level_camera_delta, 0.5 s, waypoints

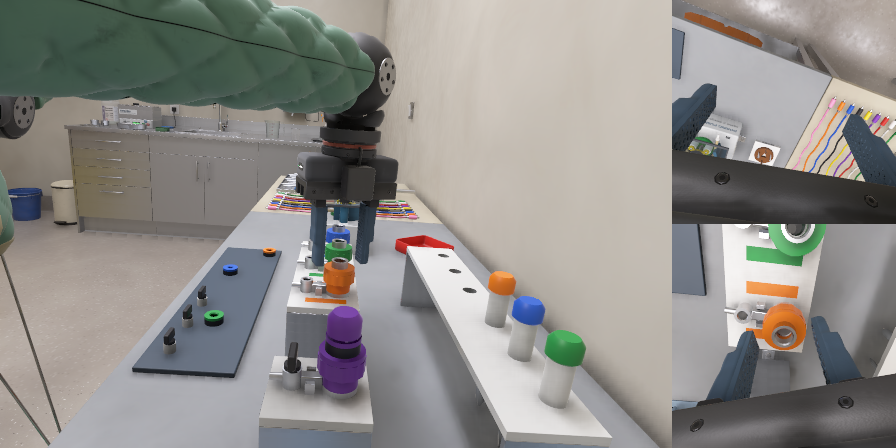R 17 168 479, -1 100 0, 94 0 33, 47. L -303 -33 1168, 0 100 0, -13 0 99, 110. Base. Camera 335, 2 26 96, 100 -7 0

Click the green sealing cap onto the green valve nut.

R453493524500457500500 L500500500 B500500500
